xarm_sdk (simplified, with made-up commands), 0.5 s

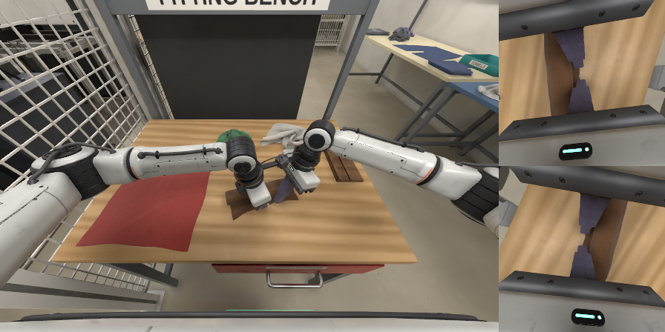R 433 -99 876, -8 24 -97, 94 33 0, 0. L 414 -45 876, 9 -24 -97, -94 -34 0, 0. Base. Head 0 49. Camera 148 0 1368, 66 0 -75, 0 -100 0
right.set_servo_cartesian([433.3, -99.2, 875.8, 179.9, -14.9, 109.6])
right.set_gripper_position(0)
left.set_servo_cartesian([414.1, -45.0, 875.7, -179.9, -14.8, -70.4])
left.set_gripper_position(0)
base.move(0.0, 0.0, 0.0)
head.move(0.0, 48.7)

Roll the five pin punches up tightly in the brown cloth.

right.set_servo_cartesian([419.8, -102.3, 892.3, 180.3, -15.0, 109.5])
left.set_servo_cartesian([401.2, -51.1, 891.8, -180.1, -14.7, -70.6])
left.set_gripper_position(3)
base.move(-0.1, 0.0, 0.0)
head.move(0.0, 48.6)
